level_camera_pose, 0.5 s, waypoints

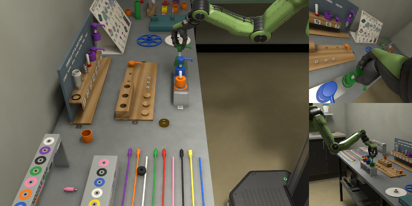R 98 670 1268, 1 100 -1, -60 1 80, 22, tips 15 27 124, 25 64 126, 5 65 125, -10 43 56. Base. Camera 857, -2 62 78, 100 3 0
R524667567501600499440501580022t500500500i500500500m500500500r500500500 B500500500

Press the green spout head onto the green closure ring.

R525672567500600499438501579007t504530489i496483494m500487495r500499500
